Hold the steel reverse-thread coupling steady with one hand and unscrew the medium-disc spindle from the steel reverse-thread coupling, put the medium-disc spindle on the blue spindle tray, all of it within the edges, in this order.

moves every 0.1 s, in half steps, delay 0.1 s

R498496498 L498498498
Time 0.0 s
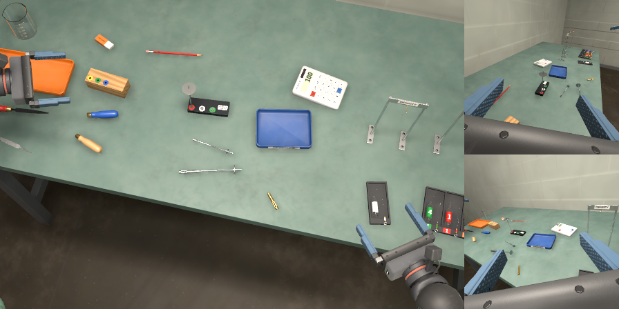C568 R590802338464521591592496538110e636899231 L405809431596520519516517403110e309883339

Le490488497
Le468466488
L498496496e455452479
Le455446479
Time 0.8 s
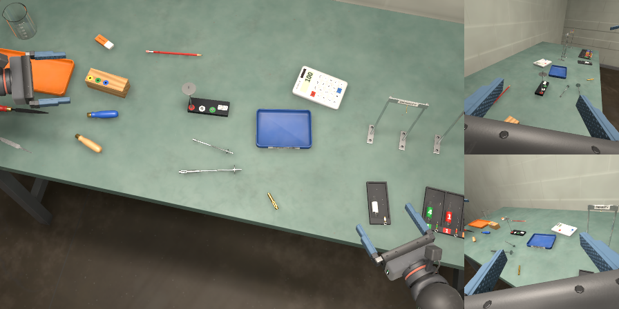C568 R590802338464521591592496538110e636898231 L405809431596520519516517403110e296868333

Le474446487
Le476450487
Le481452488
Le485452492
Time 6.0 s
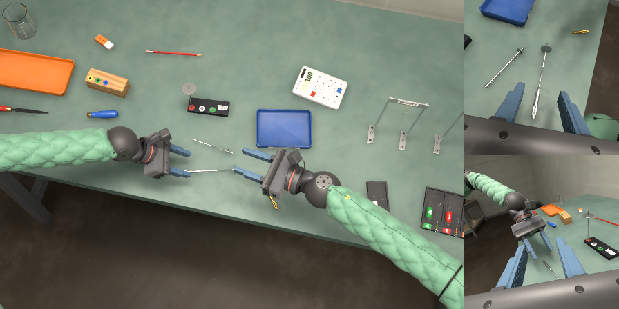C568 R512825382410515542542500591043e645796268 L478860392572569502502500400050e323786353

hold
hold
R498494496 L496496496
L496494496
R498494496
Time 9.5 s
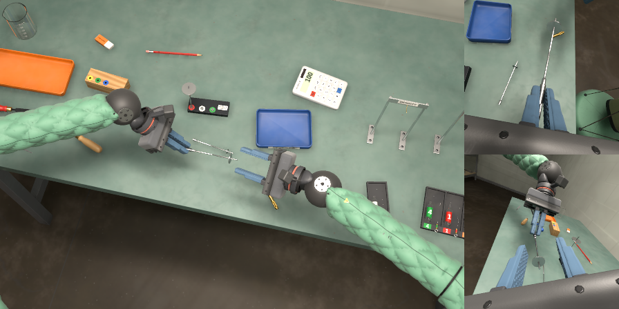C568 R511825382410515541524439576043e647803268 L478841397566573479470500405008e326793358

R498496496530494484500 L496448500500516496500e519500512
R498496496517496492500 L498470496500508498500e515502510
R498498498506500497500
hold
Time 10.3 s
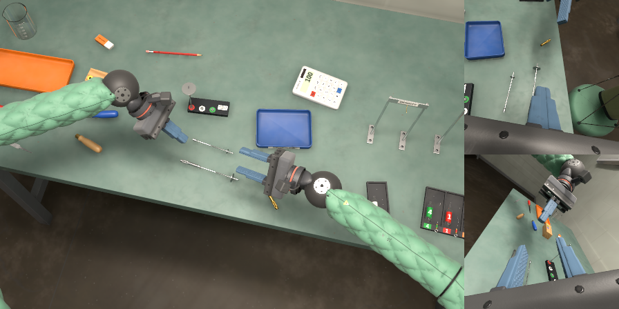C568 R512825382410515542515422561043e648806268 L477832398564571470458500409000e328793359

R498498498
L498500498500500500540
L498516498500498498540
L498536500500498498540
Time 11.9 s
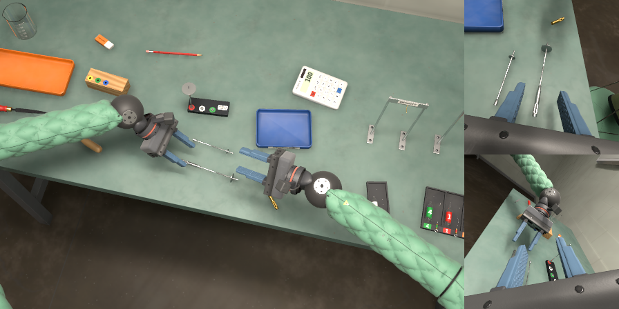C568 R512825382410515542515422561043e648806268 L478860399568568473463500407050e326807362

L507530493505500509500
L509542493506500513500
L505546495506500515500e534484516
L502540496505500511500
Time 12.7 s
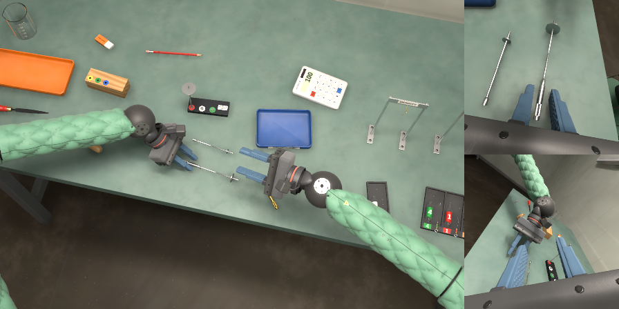C568 R511825382410515542515422561043e648806268 L480873398560576476463500407024e332804365

hold
L498498498500500500476
hold
hold
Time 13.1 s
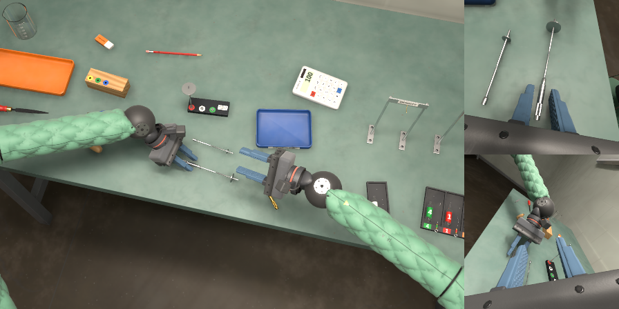C568 R512825382410515542515422561043e648806268 L480873398560576476463500407016e332804365

hold
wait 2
L498486498
L498472498
L498452498
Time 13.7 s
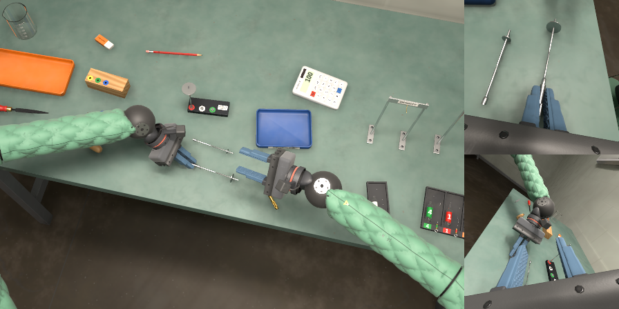C568 R512825382410515542515422561043e648806268 L480872398560576476463500407007e331803365

L496438496e504480498
L494420497500502496500e499478494
L494408499497504494500e497484494
L492402499497504492500e495486493
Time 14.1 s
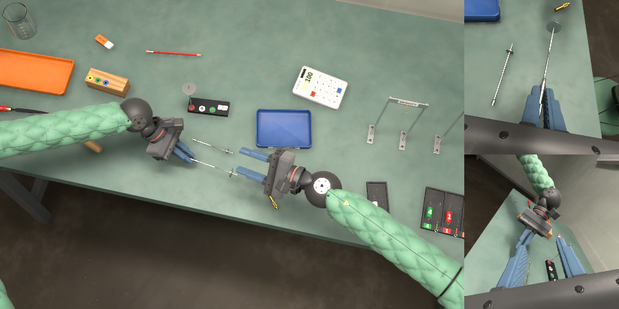C568 R512825382410515542515422561043e648806268 L479858398561576476462500407007e330798362

L490404499497506492500
L492412499497506492500
L494420499497504494500
L496436496498502496500
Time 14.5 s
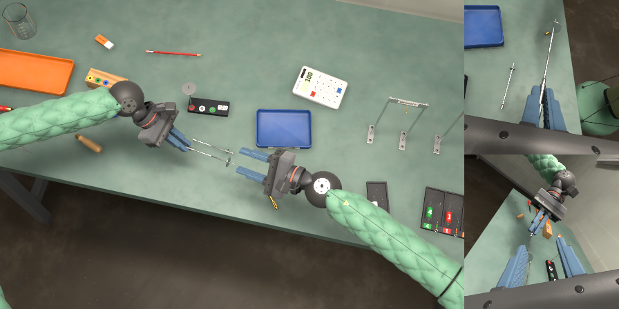C568 R512825382410515542515422561043e648806268 L478839398563572472459500409007e328795360

L496452498498502496500e506492501
L498472498e508494503
Le507502505
hold
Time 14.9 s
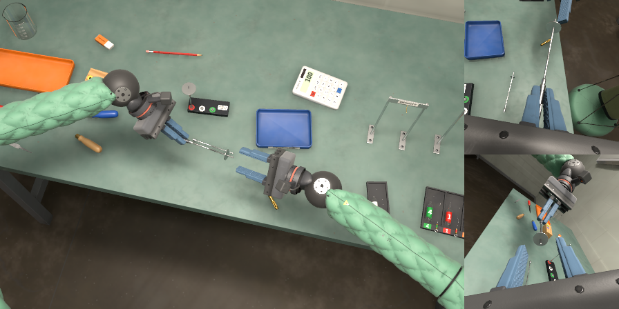C568 R512825382410515542515422561043e648806268 L477831398564571470458500409007e328793359

hold
R482500504502500500490
R467504512
R460506517
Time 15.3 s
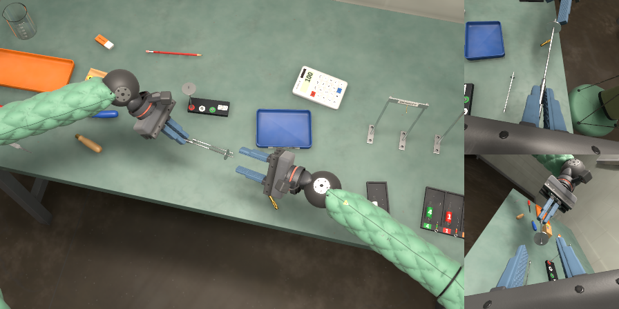C568 R510825383410515542515422561043e647806269 L477831398564571470458500409007e328793359

R463504514 L496498498
R473502509
R482498504 L498496496
R490496499
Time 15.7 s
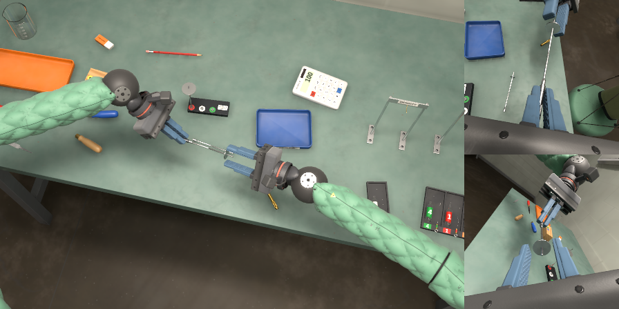C568 R503827386410515542515422561033e645805278 L477832398564570470458500409007e328793359

hold
R498498498
R498498498500500500488
hold
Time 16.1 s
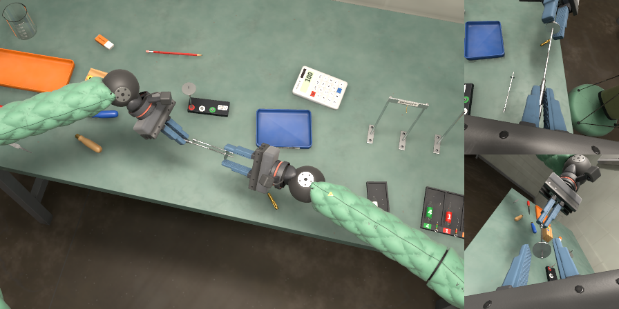C568 R502827386410515542515422561033e644805279 L477831398564571470458500409007e328793359

R498496498
hold
hold
hold
R498496498479502510500
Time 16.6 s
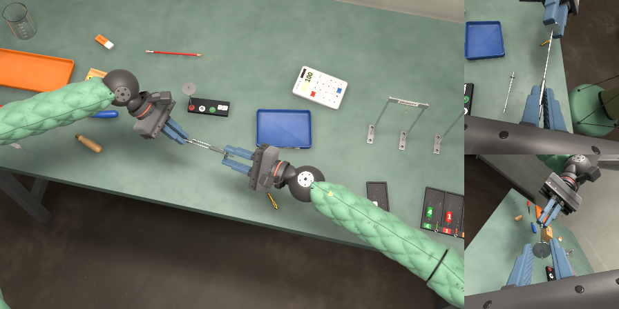C568 R502827386410515542515422561026e644805279 L477831398564571470458500409007e328793359

R498496498439510529500
R498496498408516543500
R498496496399516546500
R498498496397516546500
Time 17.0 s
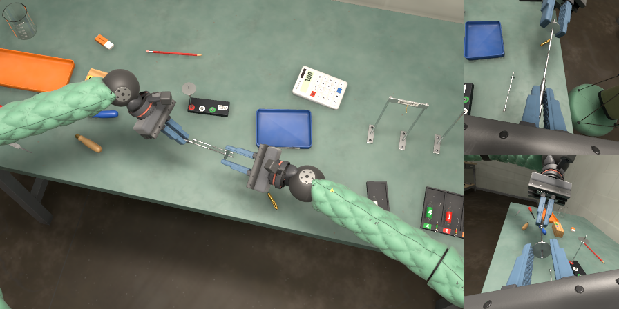C568 R502827386410514541534464587026e644801279 L477831398564571470458500409007e328793359

R498498498399516546500
R498498498399516546500
R498498498399516546500e479444510
R496496496399516546500
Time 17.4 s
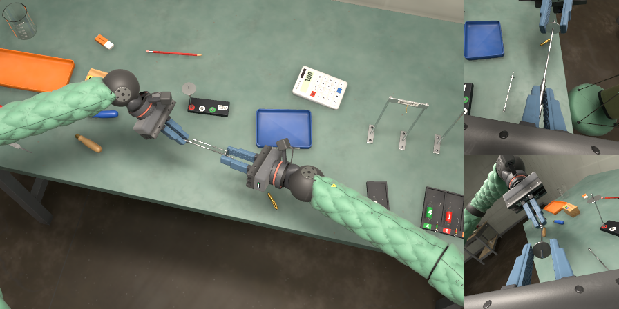C568 R503827387410514541543544579026e642793278 L477831398564571470458500409007e328793359

R496496496400516544500
R496496496398516544500
R498496498399516546500
R498496498397516546500
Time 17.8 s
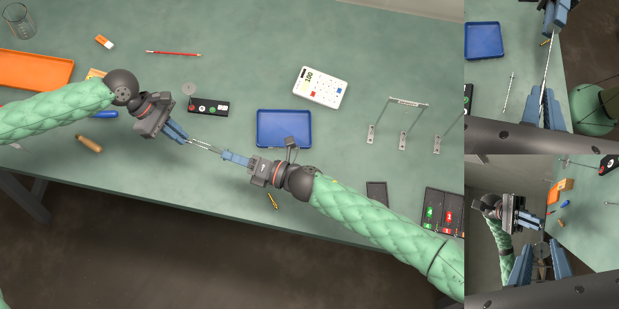C568 R502827386410514541524595519026e637781278 L477831398564570470457500410007e328793359

R498498498400516544500
R498496496397518546500
R498496496400516544500e448424516
R498496496397516546500
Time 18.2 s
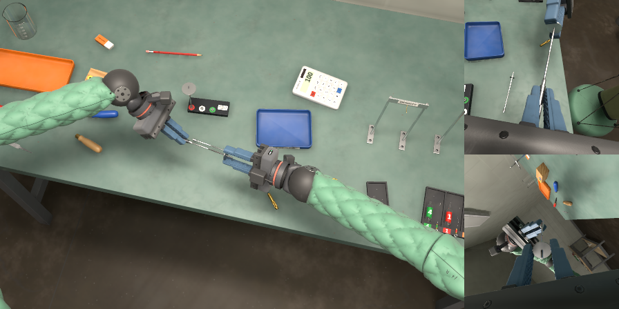C568 R503827386410514542485579440026e628764278 L477831398564570470458500409008e328793359

R498496498397516546500e438422521
R498498498399516546500
R500498496399516546500e440436523
R500498496397516546500
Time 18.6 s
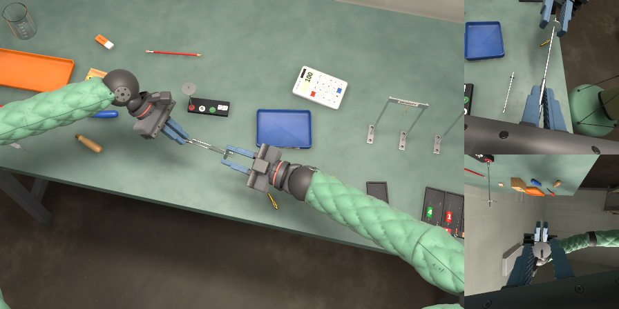C568 R503827386410515542459508409026e617749280 L477831398564570470458500409007e328793359

R498496496401516546500e442448523
R498496498401516546500
R500496498399516546500e450462524
R500496498420512538500
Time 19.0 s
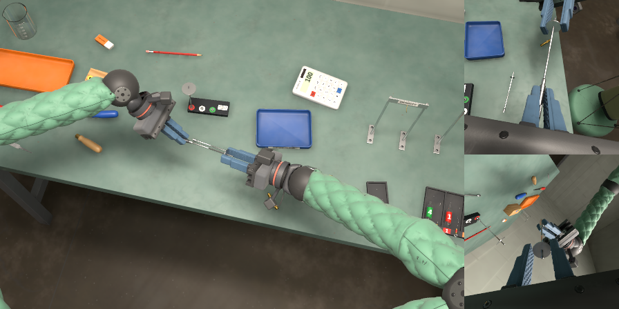C568 R503827386410515541460433438026e607739281 L477831398565570470458500409007e328793359

R500498496460506519500
hold
hold
hold
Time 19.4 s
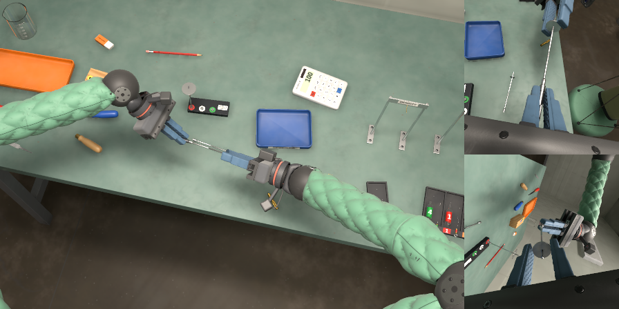C568 R503827386410515541465420452026e605737281 L477831398564570470458500409007e328793359

R500496498502500500510
R500498498502500500508
hold
hold
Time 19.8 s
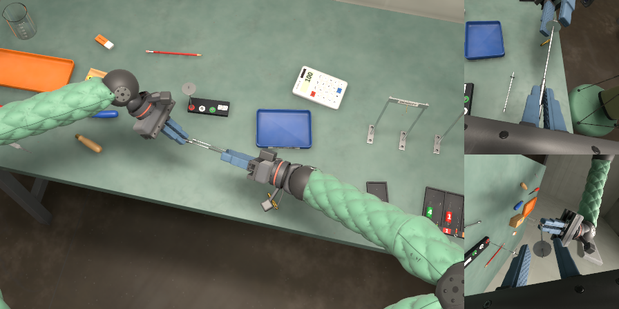C568 R503827386410515541465420452034e605737281 L477831398564571470458500409007e328793359

R498496496523496489500e500508516
R498496496563490471500
R498496498592486457500e531536510
R500498498601484454500
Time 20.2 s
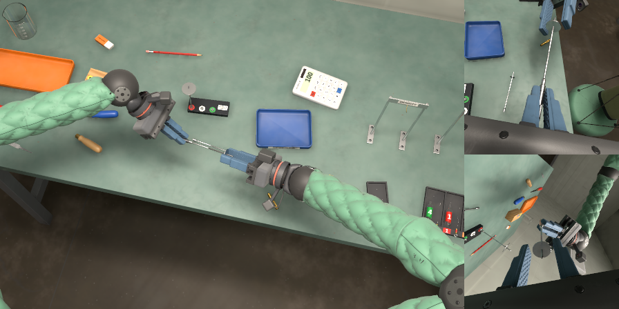C568 R503827386410515542458443430034e607739281 L477831398564570470458500409007e328793359

R500498498603482454500e537546510
R498498498603482452500
R498496498603484452500
R498496498599484454500
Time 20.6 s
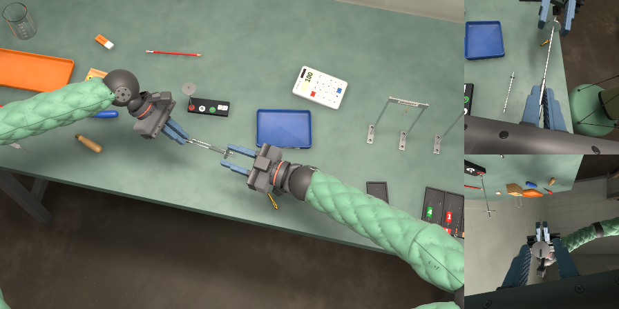C568 R503827386410515541462521410034e617749280 L477831398564571470458500409007e328793359

R498496496603482454500e542562511
R498498498603482452500
R498496498603484454500
R498496498603484454500
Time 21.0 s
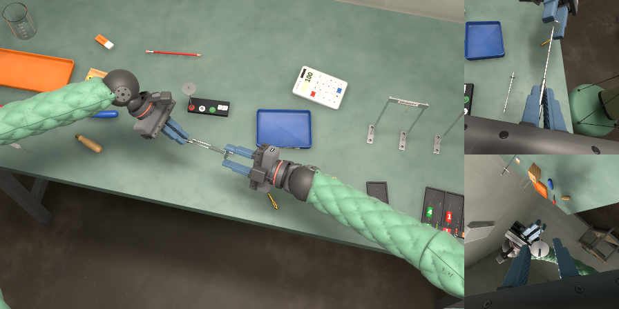C568 R503827386410515541495590457034e629766278 L477831398564571470458500409007e328793359

R500498496603484454500e533568510
R498496496603484452500
R496496498601484454500
R498496498601482454500
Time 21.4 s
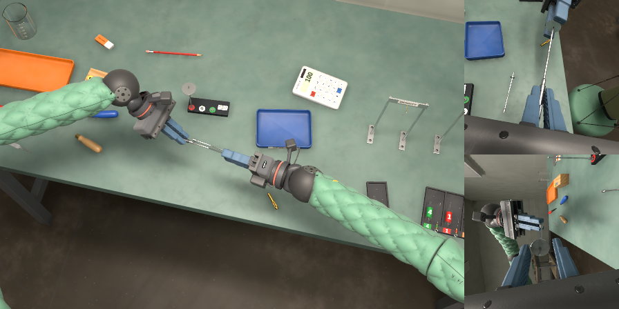C568 R503827386410515542525594521034e635776278 L477831398564571470458500409007e328793359

R500498498603482452500
R498496498601484454500
R498496496601484454500
R498498498599484454500
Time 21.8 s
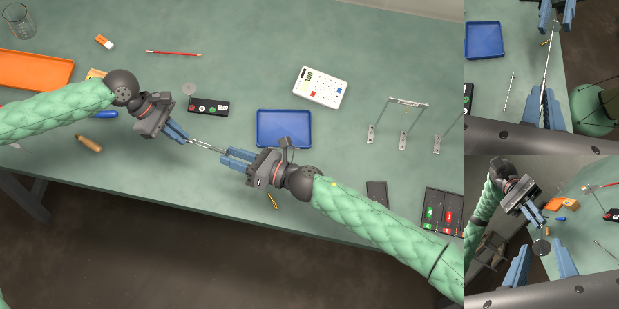C568 R503827386410515542544541580034e640789278 L477831398564571470458500409007e328793359

R498496498603482454500
R498498498603482454500
R498498498601484454500
R498496496599484454500
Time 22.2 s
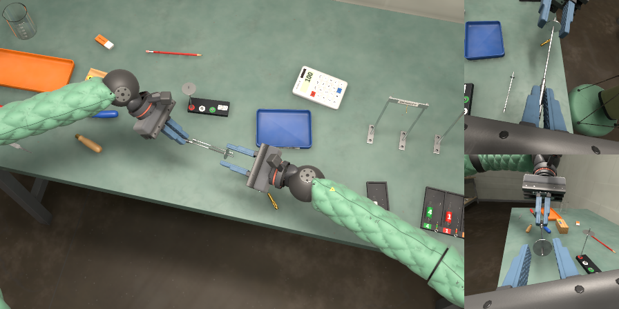C568 R503827386410515542533461586034e643799279 L477831398564571470458500409007e328793359

R498496496578486465500
R498496498540492481500
hold
hold
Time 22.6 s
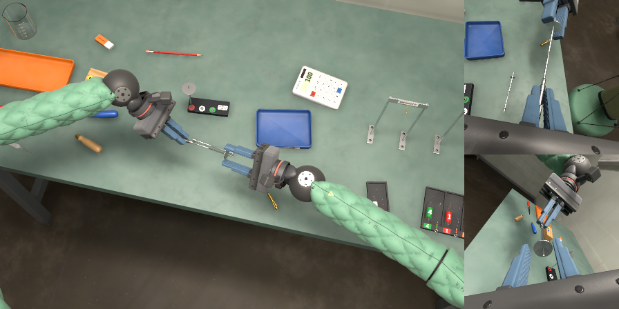C568 R502827387410515541515422560034e644805279 L477831398564571470458500409007e328793359

R498498496498502500488
hold
R500496498500500500500
hold
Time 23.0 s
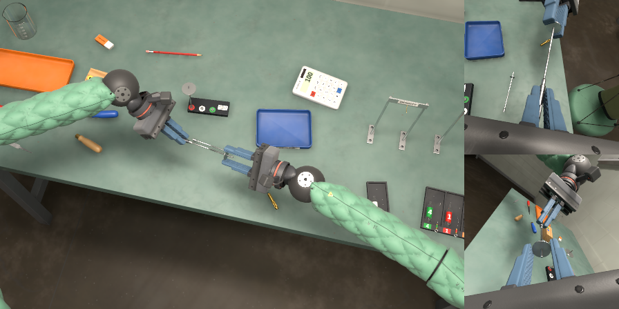C568 R502827386410515542515422561026e645805279 L477831398564571470458500409008e328793359

hold
hold
R498496496477504511500e495492509
R498496496439510529500
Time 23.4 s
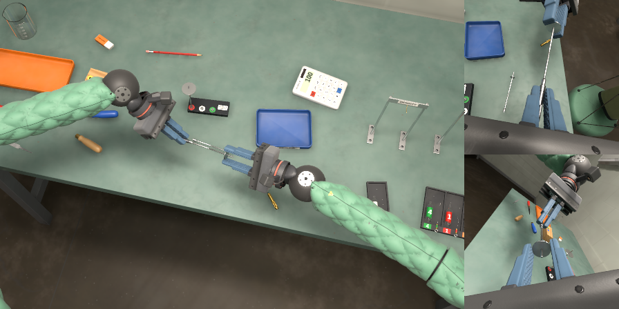C568 R503827387410515541516423562026e645805279 L477831398564571470458500409008e328793359

R498496496410514543500
R498498498399516546500
R498498498397516546500
R498496498397516546500e481446510
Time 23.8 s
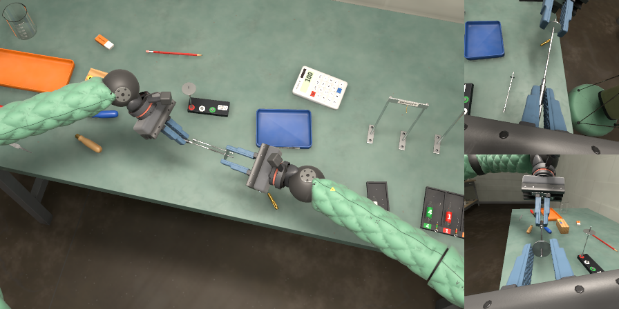C568 R503827386410514541539484591026e643799279 L477831398564571470458500409008e328793359

R498496498398516544500
R498496496400516544500
R498498496401516546500
R498498498401516546500
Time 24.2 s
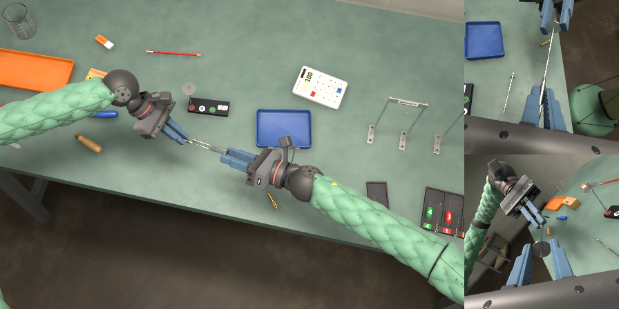C568 R502827386410515541541561567026e640788278 L477831398564570470458500409008e328793359

R498496498401516546500
R498496498398516544500
R498496496397516546500e455420515
R498496498397516546500
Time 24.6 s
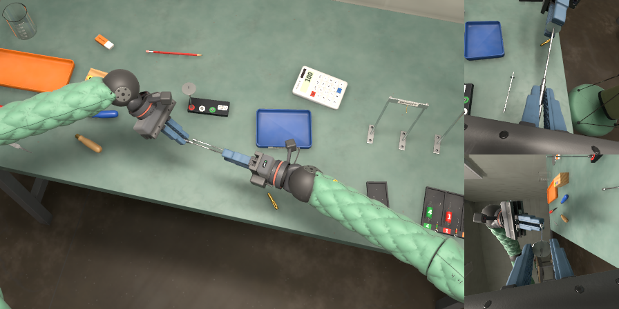C568 R503827386410514541512599492026e634773278 L477831398564570470458500409008e328793359

R498498498397518546500
R498498498398516544500
R500498496397516546500
R498496496400516544500e440426519
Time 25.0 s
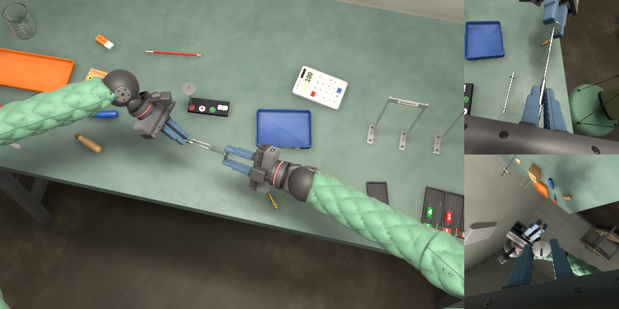C568 R503827386410514542476564427026e625758279 L477831398564570470458500409008e328793359

R498498496398516544500
R498496498399516546500
R500498498397516548500e440444525
R500498498399516546500
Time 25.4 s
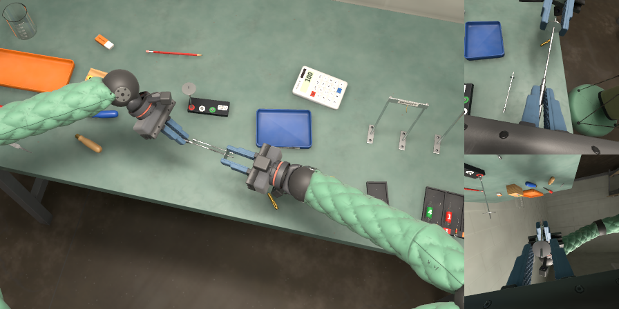C568 R503827386410514542457498410026e616748279 L477831398564570470458500409008e328793359

R500496496399516546500
R500496496401516546500e452464524
R502498496420512538500
R500498498462506519500
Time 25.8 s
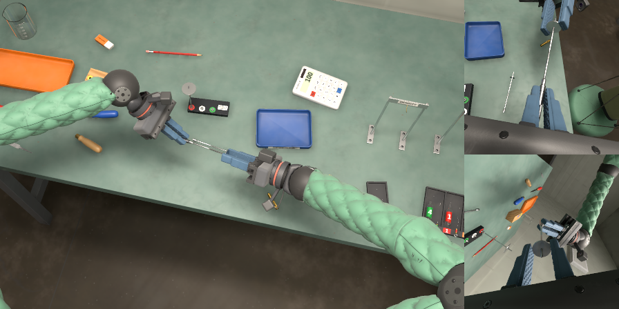C568 R503827386410515542462427444026e606738281 L477831398564570470458500409008e328793359

hold
R502498498500500500500
hold
R500496496
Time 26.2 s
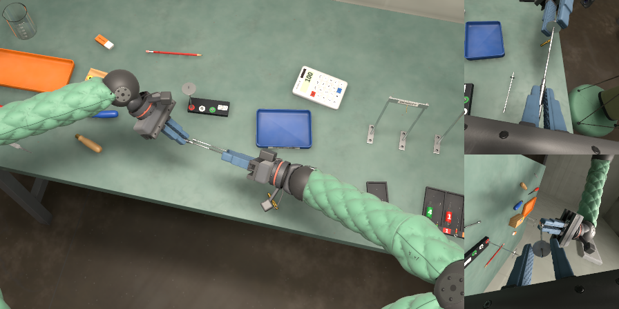C568 R503827386410514541465420452026e604736282 L478831398564570470458500409008e328793359

R500496496500500498510
R500496496500500498508
R500498496502500500500
hold
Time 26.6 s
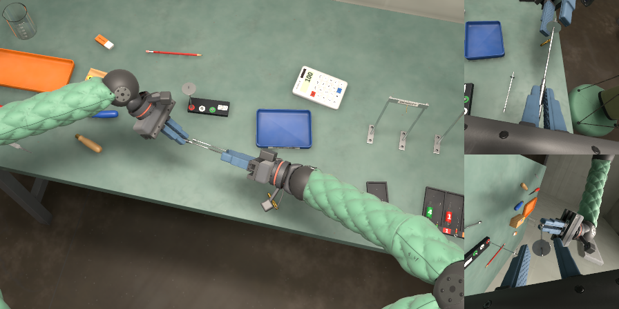C568 R503827386410515541464420452034e604736281 L477831398564570470458500409008e328793359

R498498498523496489500
R498496498563490471500e516522514
R498496498592484457500
R500498498599484454500e535542510
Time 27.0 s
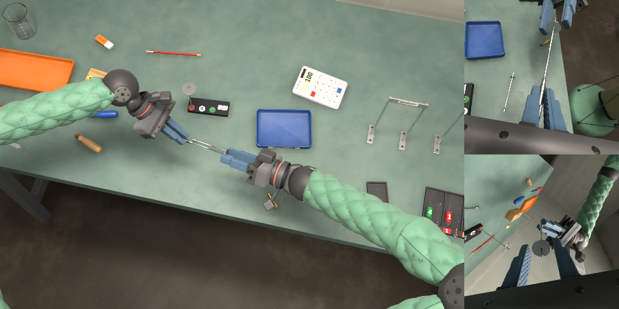C568 R503827386410515541457451424034e609740281 L477831398564571470458500409008e328793359

R500498498603482454500
R498498498603482452500
R498496498601484454500e541552507
R498496496601484454500
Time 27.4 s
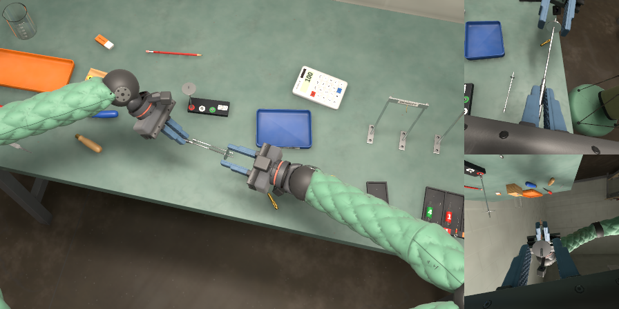C568 R503827386410515541462521410034e616748280 L477831398564571470458500409008e328793359

R498498496603484452500
R498496498603484454500e544564511
R498498498603482454500
R498496498603482452500
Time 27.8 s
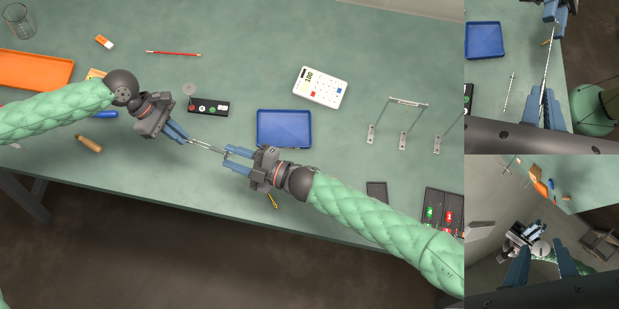C568 R503827386410514541490586449034e626761278 L477831398564571470458500409008e328793359

R498498498601484452500
R498496498603484454500
R498496498601484454500
R498498498603484454500
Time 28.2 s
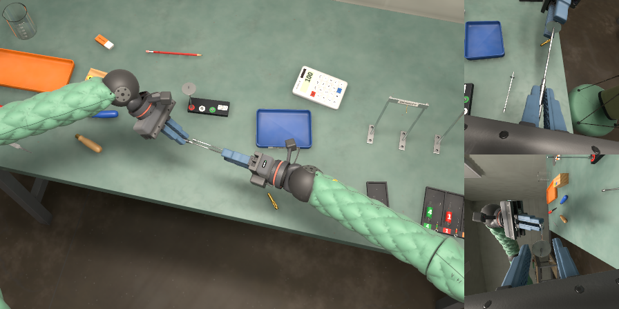C568 R503827386410515541526594522034e635775278 L477831398564571470458500409008e328793359

R498498496601482454500
R498498498603482454500
R498496498599484454500
R498498498601484454500e511544511
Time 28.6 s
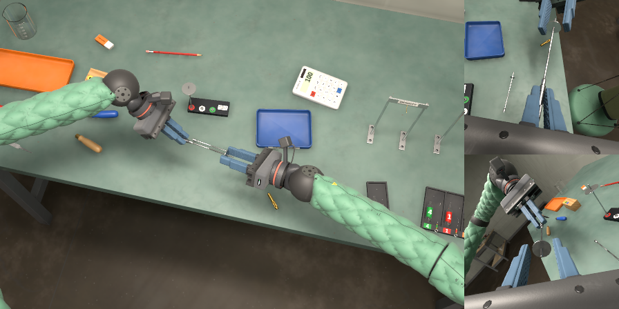C568 R503827386410515541544541580034e640788278 L477831398564571470458500409008e328793359

R498496496601482454500
R498496496601482454500
R498496498601484454500
R498496498603484454500
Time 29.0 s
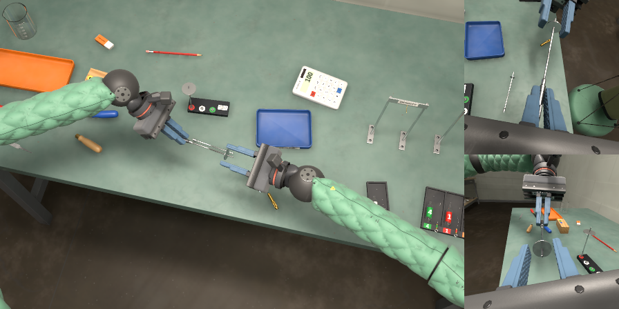C568 R502827386410515541533462586034e643797278 L477831398564571470458500409008e328793359

R498496498580488464500
R498498498538494481500
R498496498509498495500
R498496496
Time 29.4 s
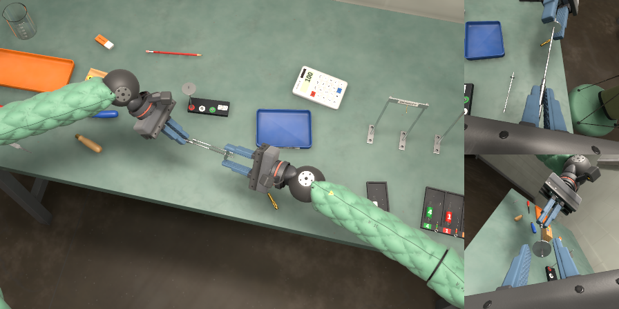C568 R503827387410515542515422560034e644804279 L477831398564571470458500409008e328793359

R498498496498500500488
hold
hold
hold
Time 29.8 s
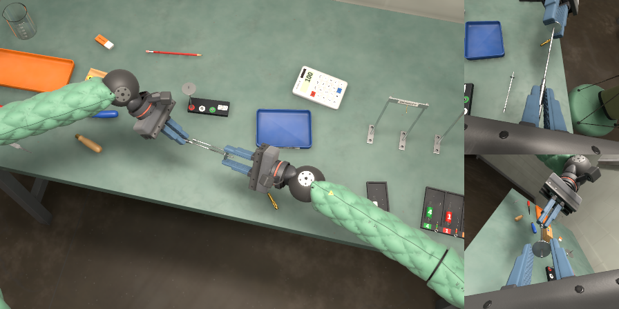C568 R502827386410515542515422561026e644804279 L477831398564571470458500409008e328793359

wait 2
R498496498479504510500
R500496498439510529500
R500496498408514541500
R498496498399516546500
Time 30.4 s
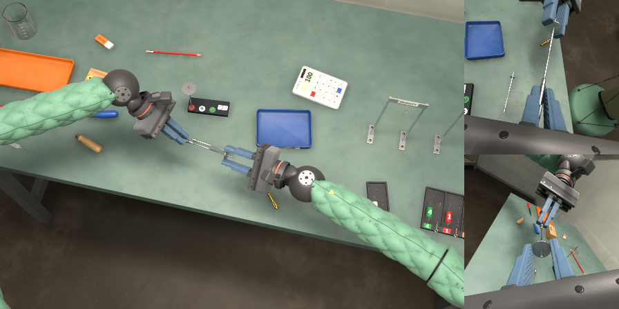C568 R503827386410514541524438574026e644802279 L477831398564571470458500409008e328793359

R498496498399518546500
R498498498399518546500e485452508
R498496498401516546500
R498496496397516546500
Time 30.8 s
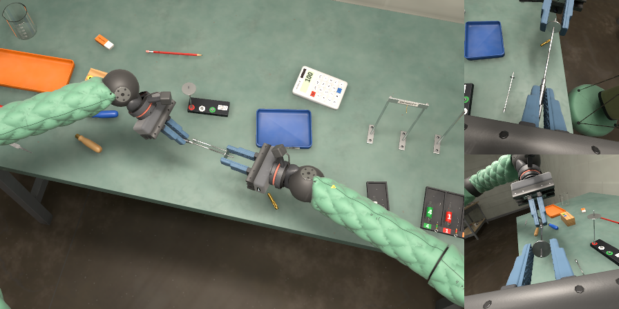C568 R503827386410514542544524587026e641791278 L477831398564571470458500409008e328793359

R498498496397516546500
R498498498399516546500
R498496498399516546500
R498496498397516546500e461424513
